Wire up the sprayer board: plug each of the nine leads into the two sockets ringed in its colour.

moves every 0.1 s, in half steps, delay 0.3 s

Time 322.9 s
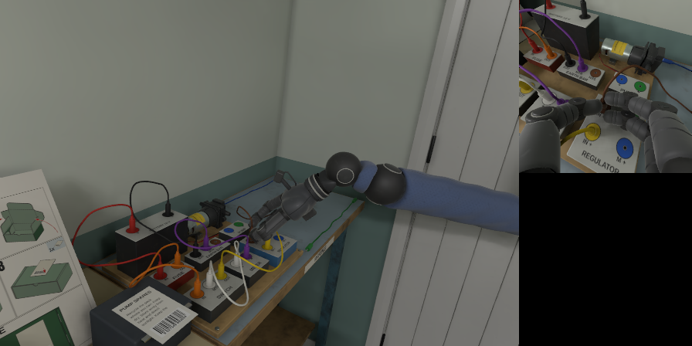C519 R505599444433573513520500598001t500484660i515508660m485508659e677575437

R501516497
R504524499
R504528499499500498500
R501530497
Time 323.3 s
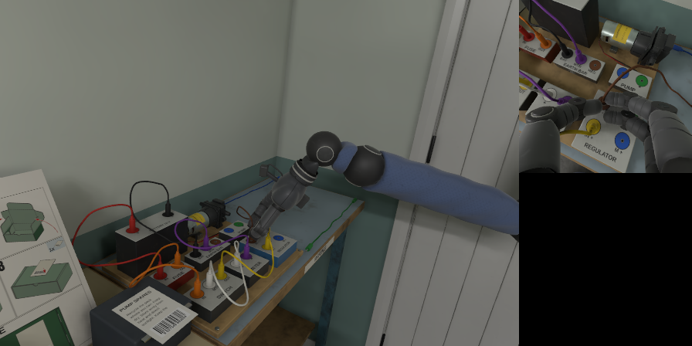C519 R506599444450586510520500598001t500484660i515507660m485508659e665573433

R503530497
R503530497
hold
hold
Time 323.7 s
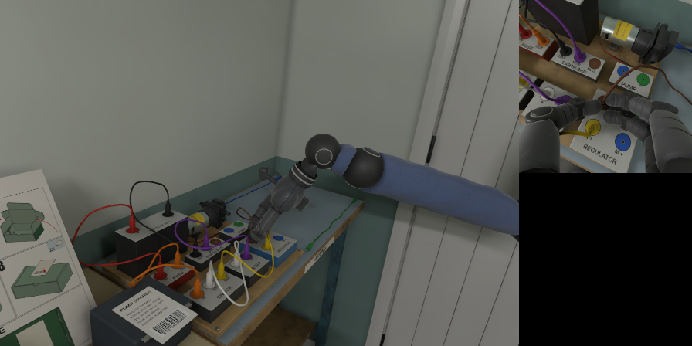C519 R506601444450586510520500598002t500483659i515508658m485508659e665573432

R505518496
R505508496t500506498i500497502m500502500
R505504496t500500499i500505503m500507501
R505502496t500495500i500512503m500512502
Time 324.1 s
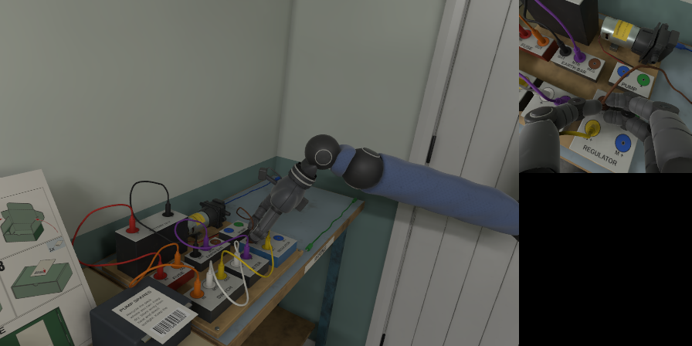C519 R505601444450586510520500598002t500483659i515508657m485508659e664573432

Rt500494500i500513503m500511501
R505498496t500495500i500514504
R509488496i500511503
R515472494500500500500t500500499i500503500m500501500
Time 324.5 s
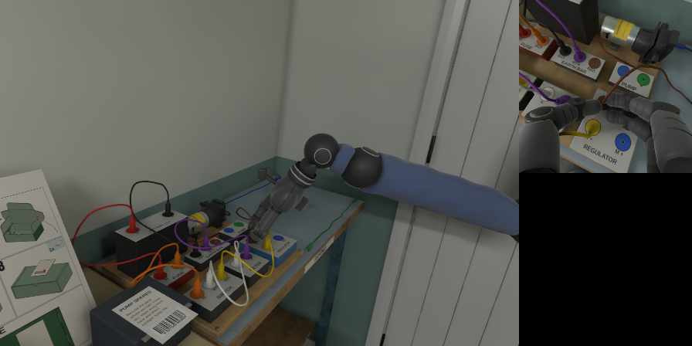C519 R505601444451586510520500598004t500483659i515508657m485512659e664573432

R519460499i500499500
R523448508503498497500
R528440534512494482500
R532440560523486470500
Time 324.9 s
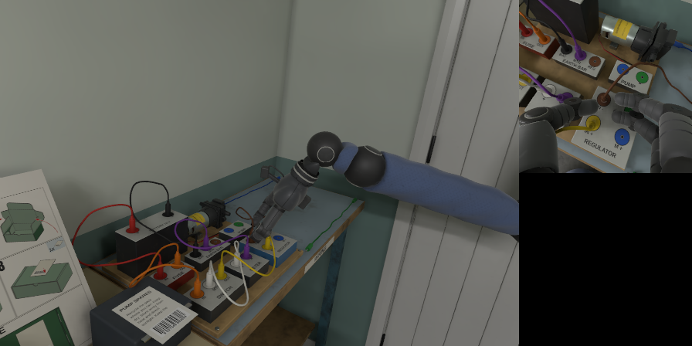C519 R508599444451587510520500598021t500478659i515523661m485521660e666573432

R532454586524480463500
R530476598522476457500e442476540
R527494601516470459500e447482512
R523506603510464464500e454486499
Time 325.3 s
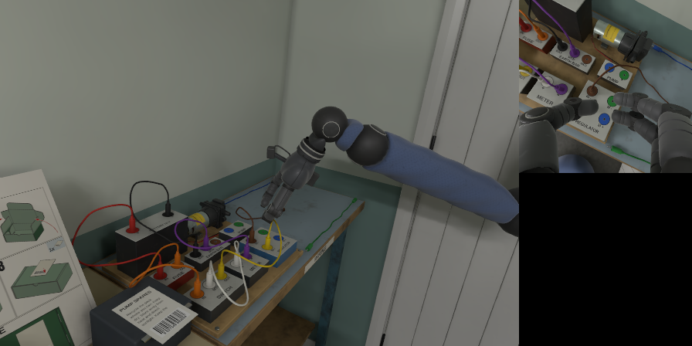C519 R514587451460590516514489598020t500478658i515521660m485521660e662571444

R520518602501458470500e459488488
R521526603496456474500e459488484
R518536602494456479500e458486486
R516548597491456482500
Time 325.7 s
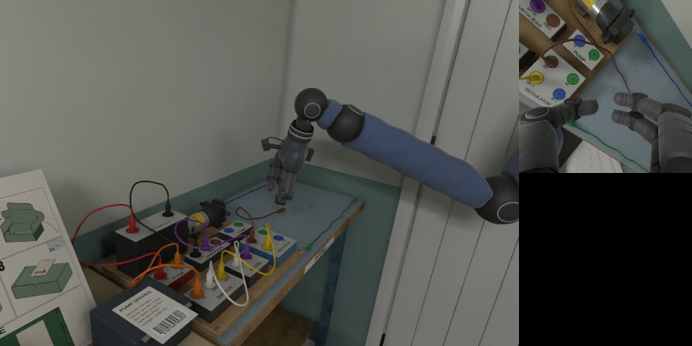C519 R520586474483596521486477596020t500478658i515521660m485521660e652567448

R514562587487458484500
R511568573484460487500
R507558545487470490500
R505540517493482494500
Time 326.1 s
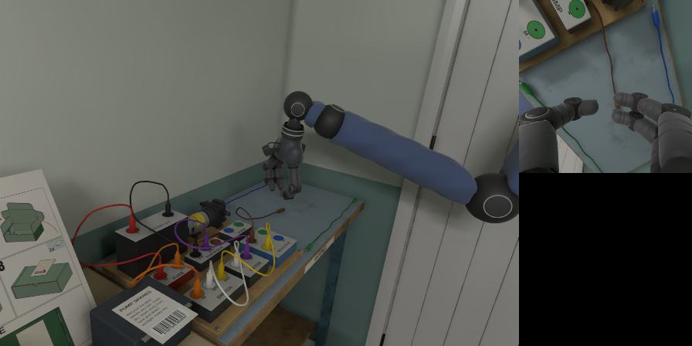C519 R524594497494599511452487587020t500478658i515521660m485521660e644565444

R503516503497492499500
R502502499
hold
R501498497
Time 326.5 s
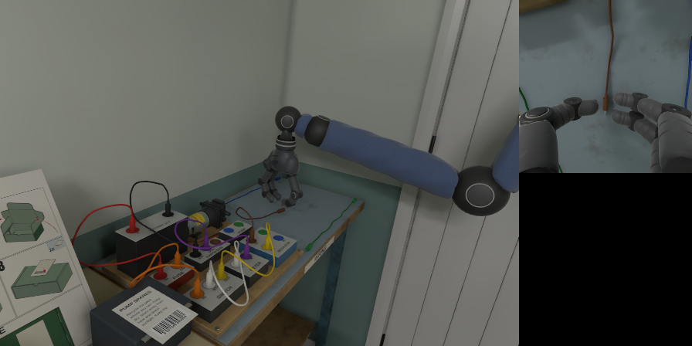C519 R525608507501600500433500574020t500478658i515521660m485521660e636561445

hold
hold
R505512502
R506528504
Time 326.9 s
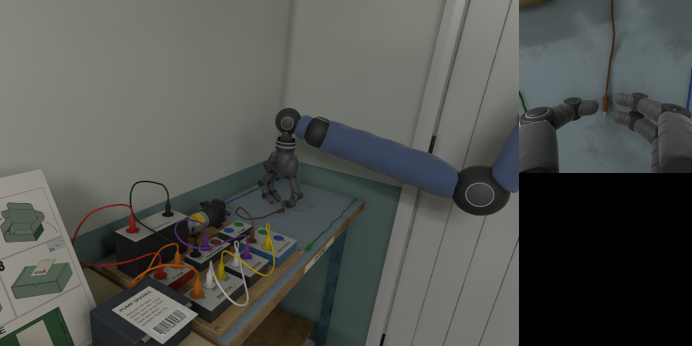C519 R525608507500600500432500574020t500478658i515521660m485521660e636561445

R505530502
R502522499
R501516497
R501512497
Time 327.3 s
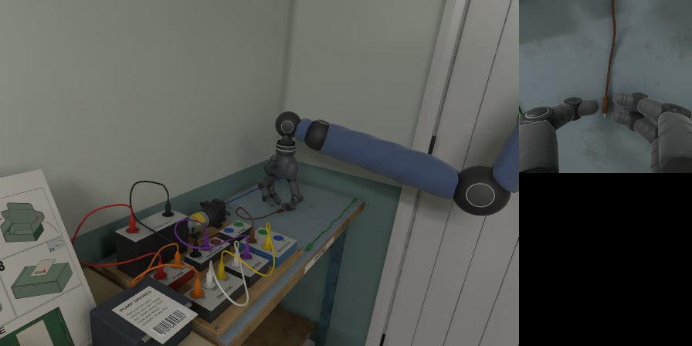C519 R526611508501600500432500574020t500478658i515521661m485521660e637561446

R501506497
hold
Rt500500501
hold
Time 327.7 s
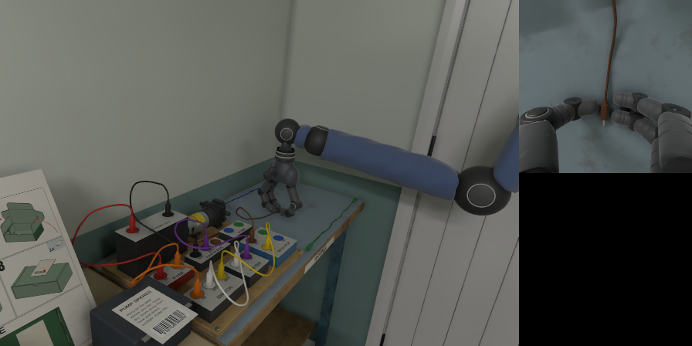C519 R526616508500600500432500574020t500478658i515520660m485520660e639562447

Rt500503501i500496501m500497501
Rt500504501m500496501
Rt500504500i500495500m500495500
Rt500504500i500495500m500495500
Ri500495500m500495500
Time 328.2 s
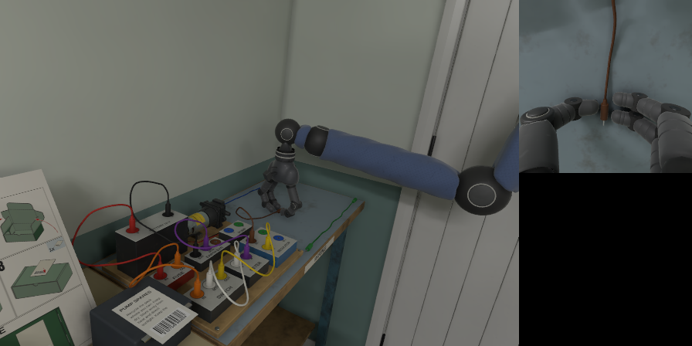C519 R526616508500600500432500574017t500479658i515519660m485519660e639562447

Rt500503501i500496501m500496501
Rt500503501i500496501m500496501
Rt500498500i500495500m500501500
R503504497i500495500
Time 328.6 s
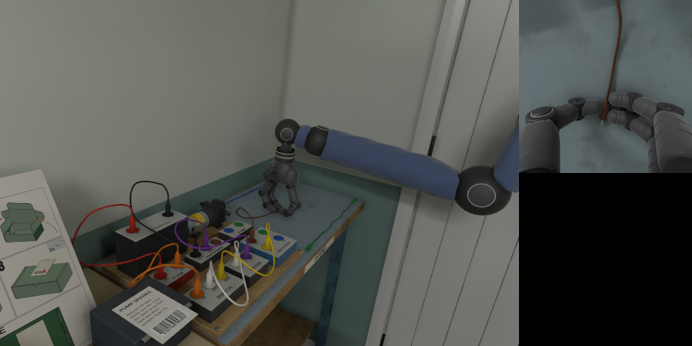C519 R526616508500600500432500574007t500484658i515513660m485514660e639562447

Ri500495500
Ri500495500
Ri500495500
Rt500503499i500499499m500499499
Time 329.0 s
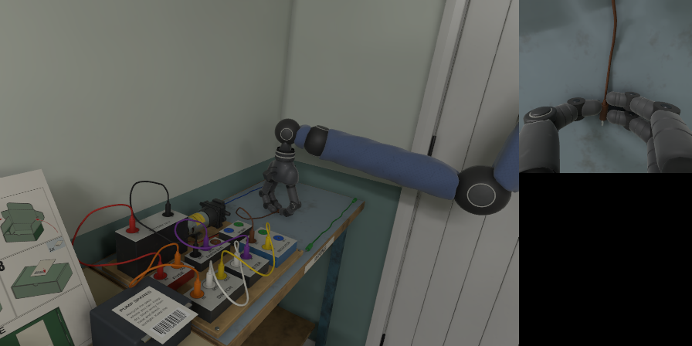C519 R526616508500600500432500574006t500482658i515510660m485513660e638562447

Rt500506498i500498498m500496499
Rt500509497i500496497m500494498
hold
hold
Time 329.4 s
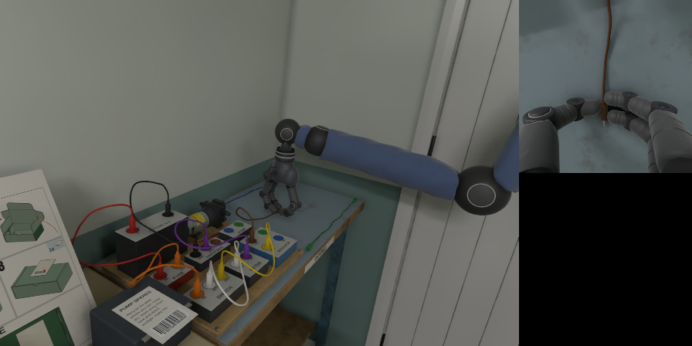C519 R526616508500600500432500574006t500482658i515507659m485514659e638562447

R503494497
R503486497
R503474497501502502500
R502460495502506506500
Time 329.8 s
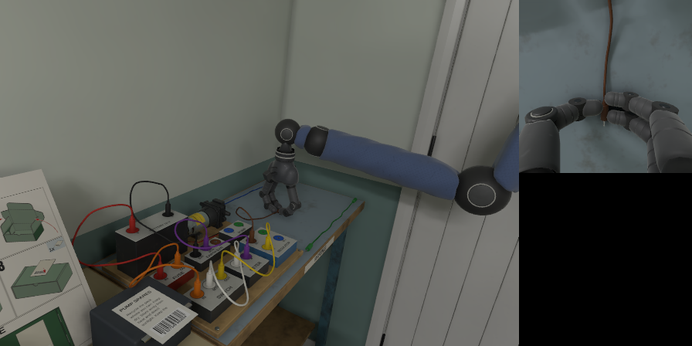C519 R526616508500600500432500574003t500485658i515508659m485513659e639562447

R505436490504510509500
R505414485504514511500
R505404479506518515500
R501402474505522517500
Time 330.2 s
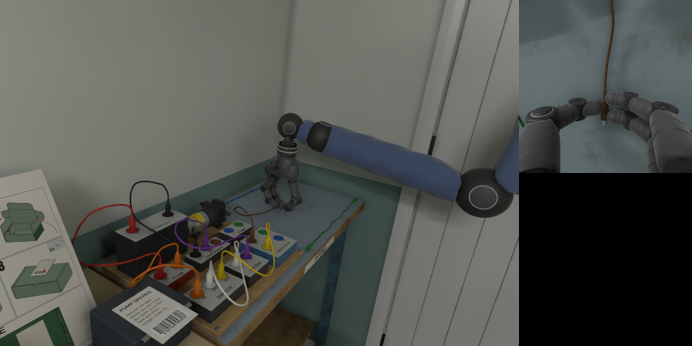C519 R526610508497600501435498576003t500485658i515508660m485513660e639562445

R499402470505522519500e503506475
R496402467507520519500
R491406461507518519500
R488408458505516519500
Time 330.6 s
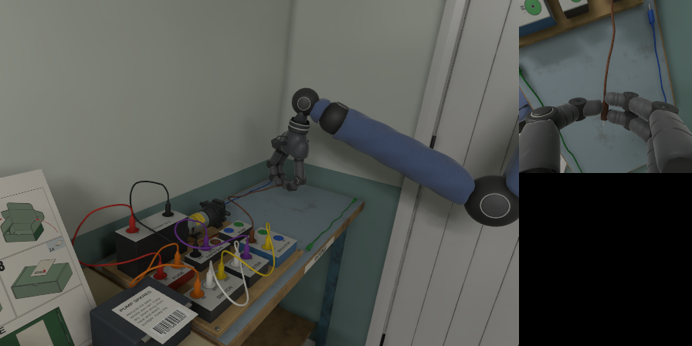C519 R526589503485599506447487584003t500485658i515508660m485513660e642565439

R484410455505516519500
R479410452505516519500
R475414447503514518500
R470420445503512518500e488494513
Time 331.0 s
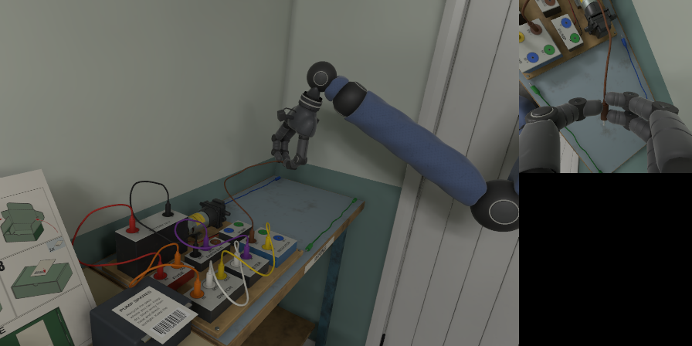C519 R523568495472595514462476589003t500485658i515508660m485513660e644566436

R464424441503510518500e486492518
R461428438503508518500e483488524
R456434436503506518500e480486525
R451442435500506517500
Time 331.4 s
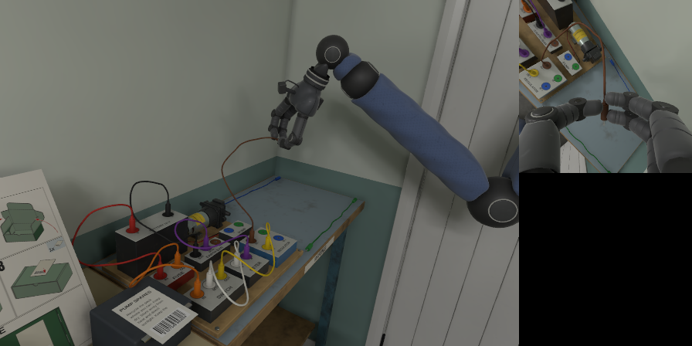C519 R517550484461590521476468592003t500485658i515508660m485513660e644566440

R446450433498504518500
R441458431498502518500
R434470429498500518500
R430482431496498517500
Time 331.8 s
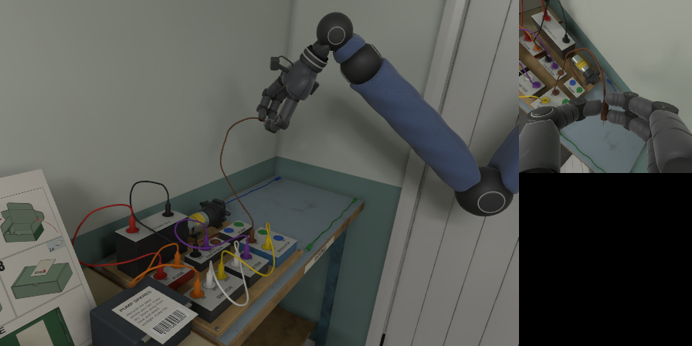C519 R506537470451583525486464592003t500485658i515508660m485513660e640562447

R428500431493496516500
R426516432493494516500
R429534440493494516500
R436550446493492516500
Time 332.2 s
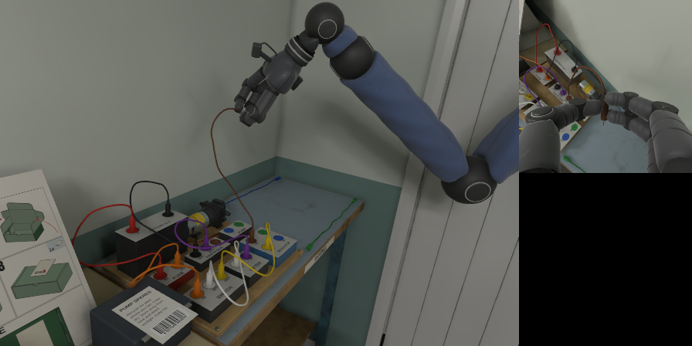C519 R491532455441577524491464593003t500485658i515508660m485513660e633558453

R447570456491490516500
R458584465489488515500e529526459
R473596474486488514500e541534450
R485604484486486514500
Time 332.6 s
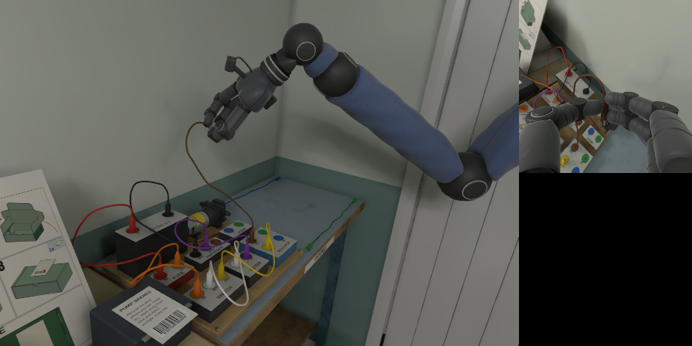C519 R475541443433572517490468594003t500485658i515508660m485513660e630556453

R500608496486486514500
R511606502485486512500e556532450
R522602506483486511500e552526463
R530594510483484511500e546520474
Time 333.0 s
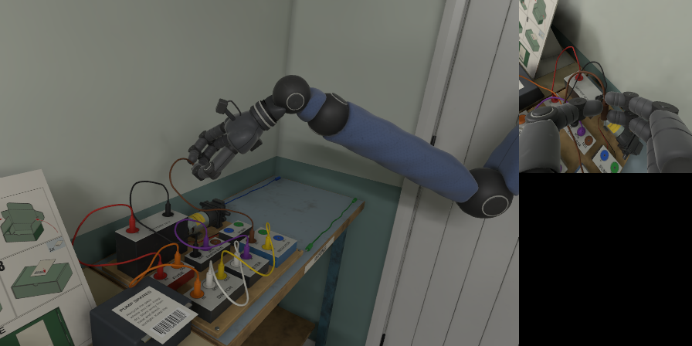C519 R469562438425566504484476596003t500485658i515508660m485513660e638562444

R532582511483484511500e537514484
R530568510480484510500e524508495
R524554506481484507500
R517540504483486507500
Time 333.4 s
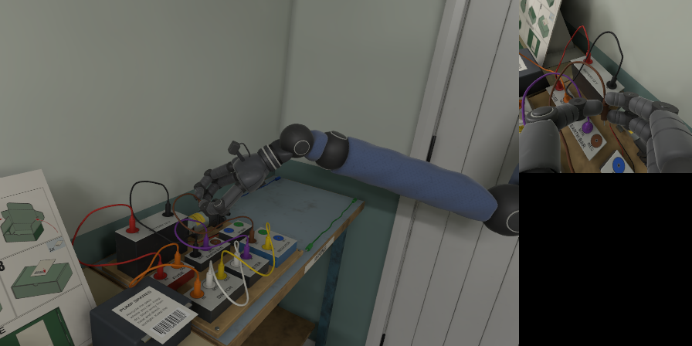C519 R474584439421560488475487596003t500485658i515508660m485513660e650568435

R511526502487490505500
R506516500491494504500
R504506499496496501500
hold
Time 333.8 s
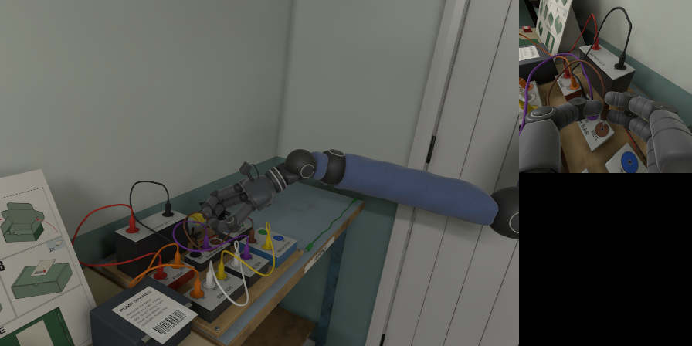C519 R478595440419552472466498594003t500485658i515508660m485513660e653569435

hold
R501496497500500500500
hold
hold
hold
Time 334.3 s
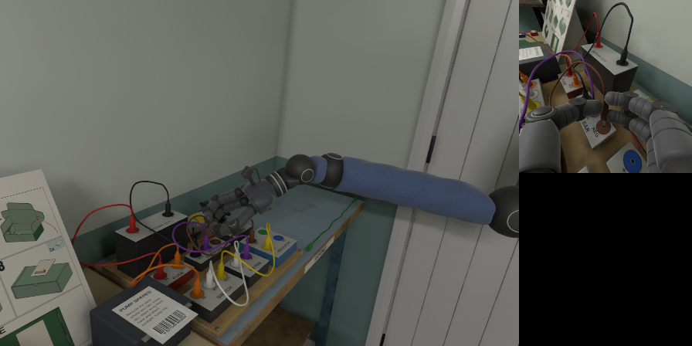C519 R478596440420550468463500593003t500485658i515508660m485513660e653569436

R501498497
hold
R501496497
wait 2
R501506497
R501516497i500495498
R501514497t500505498
R499508496m500495498
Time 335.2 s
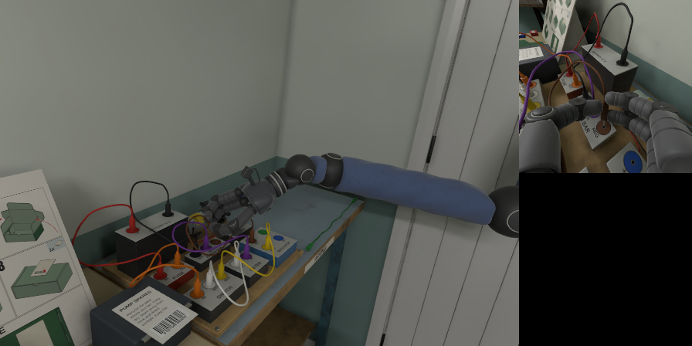C519 R478596440420550468463500593003t500485658i515508660m485513660e653569436

R499504496
R499502498
R506500500
R511496502
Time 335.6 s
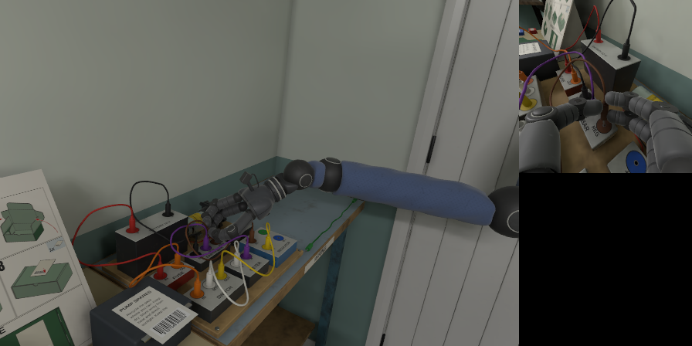C519 R478600440420550468463500593003t500485658i515508660m485513660e653569436

R513494501
R513496501t500503499i500497499m500497499
R511498502t500503498
R512500504t500504498i500496498m500496498
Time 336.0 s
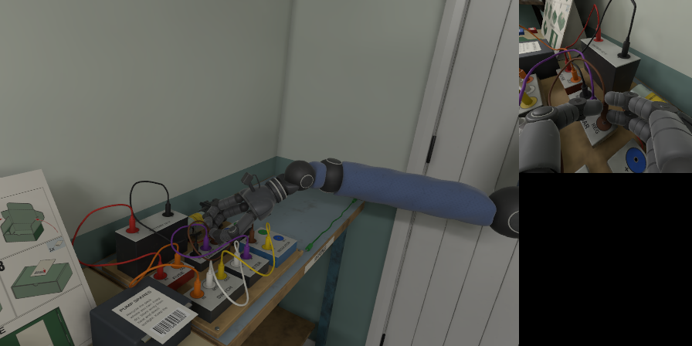C519 R479600441420550468463500593003t500485658i515508660m485512660e654570436

R514504503
R514506503t500506497i500495498m500496498
R512506504
R510504503501500497500
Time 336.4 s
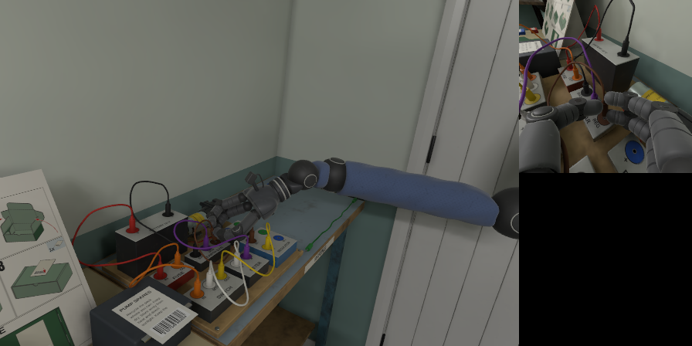C519 R481600441419550468463500593003t500484659i515507660m485512660e656570436

R507500502506500487500
R503496501510500475500
R500496500511500468500
R499496498513500467500
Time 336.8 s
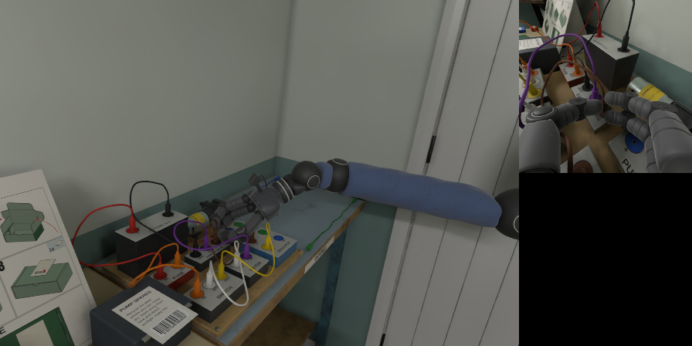C519 R483601442420552469463500593001t500484659i515508660m485509659e658571436

R502496499515500466500
R502496499513500467500
R499496498513498467500
R499498498514498469500
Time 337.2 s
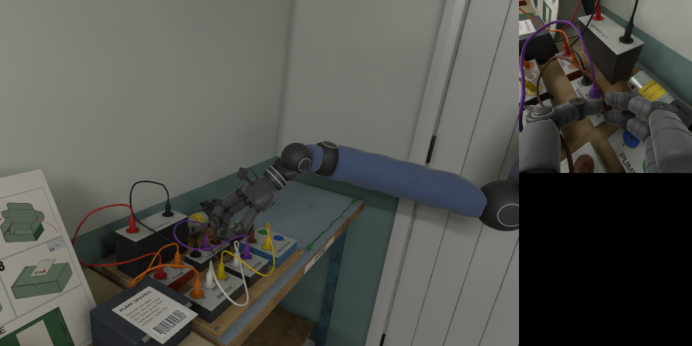C519 R483601442435571474464500593001t500484659i515508660m485509658e649567440

R499504498509500479500
R501514497
R504520499
R504524499
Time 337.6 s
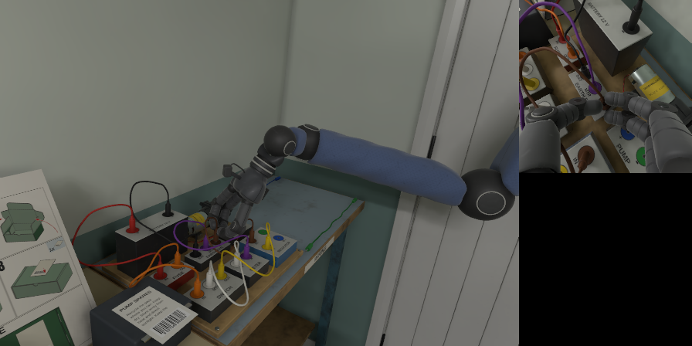C519 R484601443452586481463500593001t500484660i515507659m485509658e635561439

R504526499
R504530499
hold
hold
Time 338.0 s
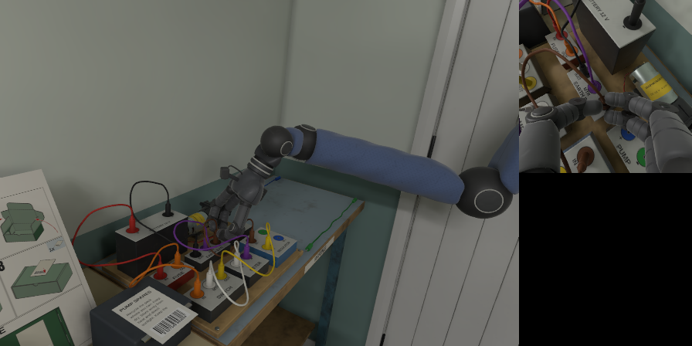C519 R483602443453586482464500593002t500484659i515508658m485509658e633560440

R505516496t500507498i500495502
R505508496t500493508i500510513m500513511
R505504496t500468517i500544523m500545521
R505504496t500438517i500561523m500565517
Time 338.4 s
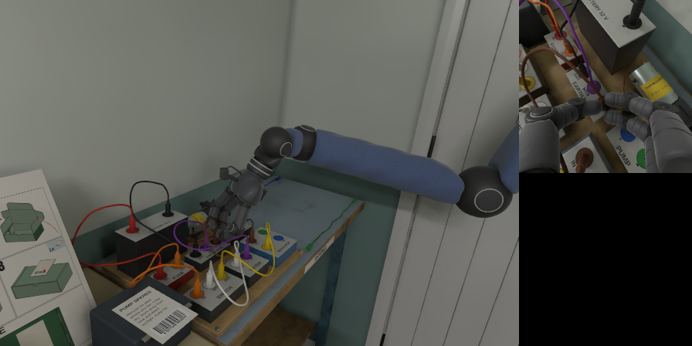C519 R483603443453586482464500593002t500483659i515508657m485509658e633560440

R504508494t500446509i500568518m500551507
R504502500t500463500i500540499m500541499
R509484501t500487498i500520496m500519497e499498503
R513472506i500522496m500508499
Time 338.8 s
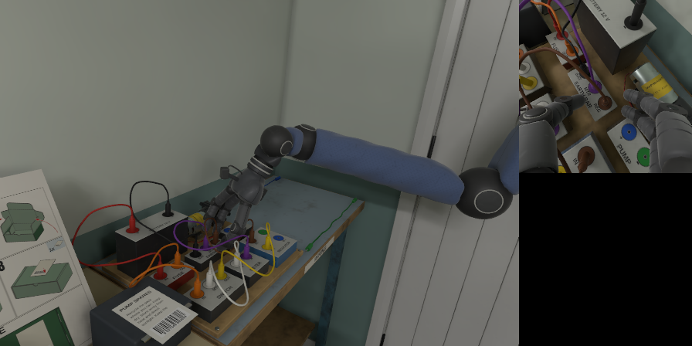C519 R484603442454587482463500593090t500440678i515552681m485554680e633561439

R513470506t500497499i500523495
R510470505499502503500i500521495
R514458509495514508500t500499500i500514496
R520446518491530514500i500498501
